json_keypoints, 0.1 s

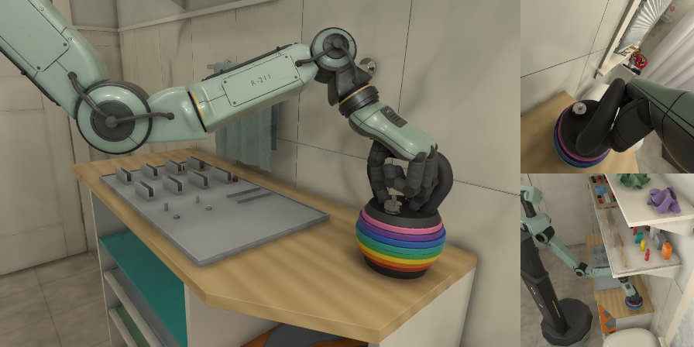R 255 -674 137, 12 -7 -99, -54 -84 -1, 18, tips 19 30 149, 20 81 150, 8 53 89, -13 48 79. Base. Camera -331 -515 345, 95 13 -29, 14 -99 1
{"arm": {"points": [240.7, -665.4, 255.6, 264.8, -657.6, 136.8, 244.5, -689.5, 136.6], "thumb": [18.9, 29.9, 148.5], "index": [20.1, 80.7, 149.6], "middle": [8.3, 52.8, 89.2], "ring": [-13.4, 48.4, 79.3]}, "base": [0.0, 0.0, 0.000]}

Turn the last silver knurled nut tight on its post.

{"arm": {"points": [234.1, -642.0, 255.4, 257.6, -635.8, 136.5, 238.8, -665.5, 136.5], "thumb": [19.9, 31.9, 148.5], "index": [20.2, 80.1, 149.6], "middle": [8.3, 53.0, 88.6], "ring": [-13.5, 48.4, 78.9]}}
